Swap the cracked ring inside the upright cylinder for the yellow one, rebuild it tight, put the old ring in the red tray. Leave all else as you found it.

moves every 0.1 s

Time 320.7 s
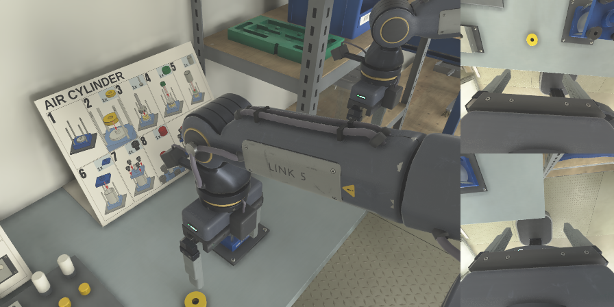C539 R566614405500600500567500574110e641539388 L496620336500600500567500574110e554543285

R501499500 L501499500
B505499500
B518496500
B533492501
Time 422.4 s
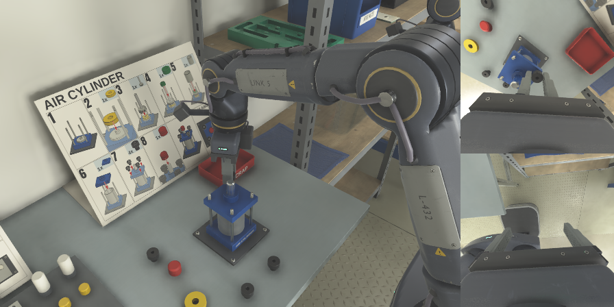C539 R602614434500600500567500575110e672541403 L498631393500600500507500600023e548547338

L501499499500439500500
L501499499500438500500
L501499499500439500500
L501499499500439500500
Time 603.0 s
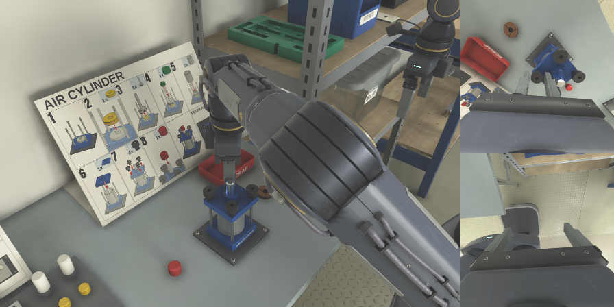C539 R602614434500600500567500575110e672541403 L498632393500600500506500400030e521559320

L500499500501439500500
L501499500500439500500
L501499499500438500500
L500499499500439500500e508495504
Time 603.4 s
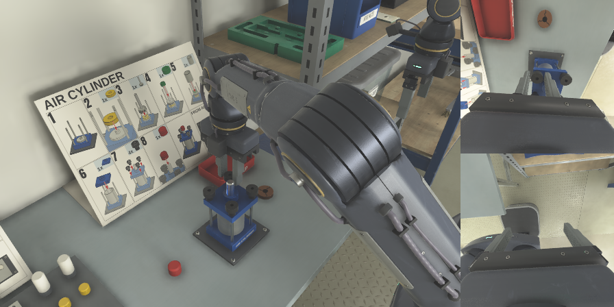C539 R602614434500600500567500575110e672541403 L498632393500600500582500442030e525555322

L500499499500438500500
L500499499500438500500
L501499500500439500500
L501500499500438500500
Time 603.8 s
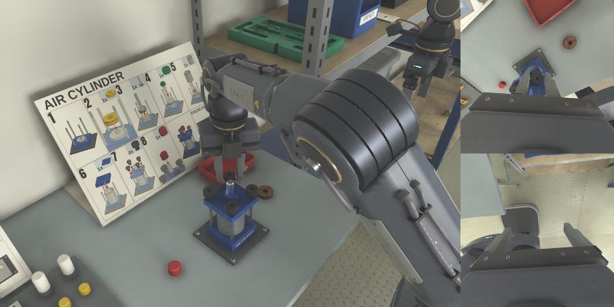C539 R602614434500600500567500575110e672541403 L498632393500600500596500528030e529553324

L501499499500438500500
L501499499500438500500
L500499499500439500500
L500499499500438500500
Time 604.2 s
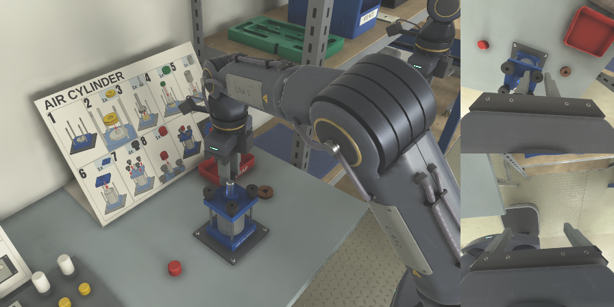C539 R602614434500600500567500575110e672541403 L498632393500600500538500593030e533551327

L500499499500439500500
L501499500500438500500
L501500500501438500500e507497506
L501500499501439500500
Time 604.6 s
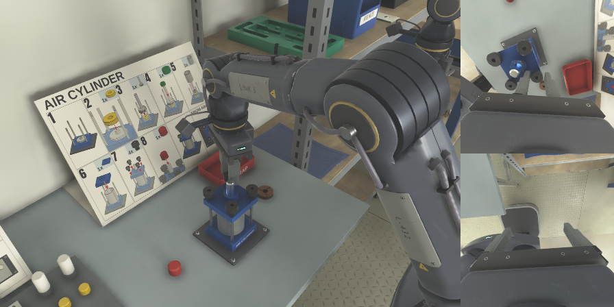C539 R602614434500600500567500575110e672541403 L498632393500600500451500587030e537549330

L500499498500438500500
L500499499500439500500
L501499500500439500500
L501499499500443500470
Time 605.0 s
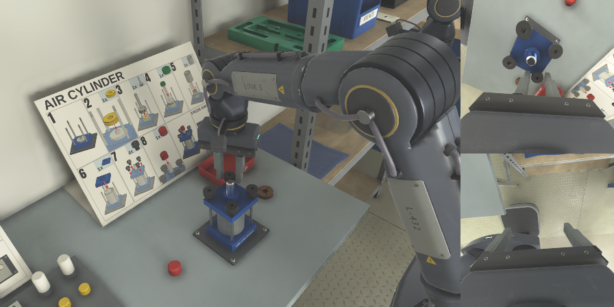C539 R602614434500600500567500575110e672541403 L498632393500600500401500516030e542548333

L501499500500463500500
hold
L500500499
L501500498500500500500
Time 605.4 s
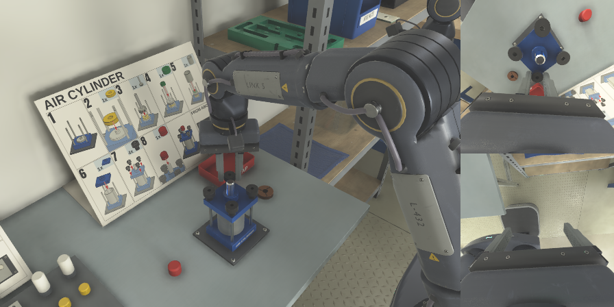C539 R602614434500600500567500575110e672541403 L498632393500600500400500495024e544547335

hold
L501500498500504500500
L501500499500525500500
L501500499500548500500
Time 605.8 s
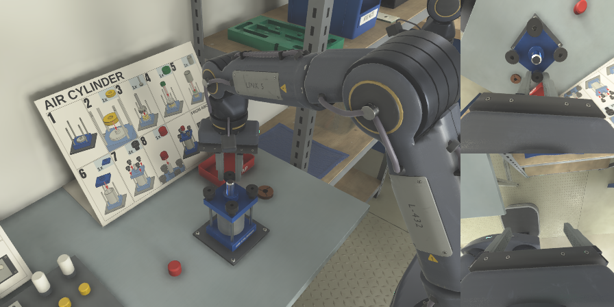C539 R602614434500600500567500575110e672541403 L498632393500600500402500518024e543547334

L501500499500560500500
L500500498500561500500
L500500499500561500500
L500500499500562500500
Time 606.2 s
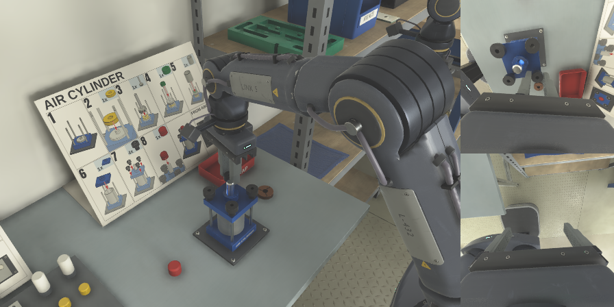C539 R602614434500600500567500575110e672541403 L498632393500600500453500588024e539548331

L500500499500562500500
L500500499500560500500
L500500499500562500500e487506491
L500500499500561500500
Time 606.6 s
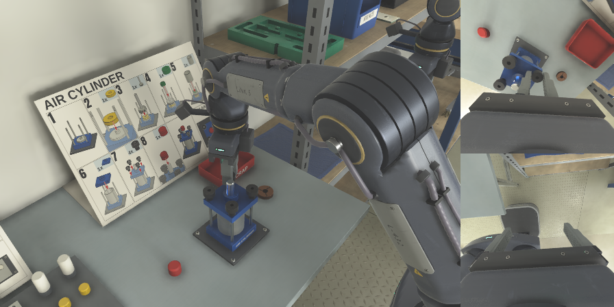C539 R602614434500600500567500575110e672541403 L498632393500600500540500592024e534550327

L500500499500562500500
L500500500500561500500
L500500500500561500500
L500500500500561500500
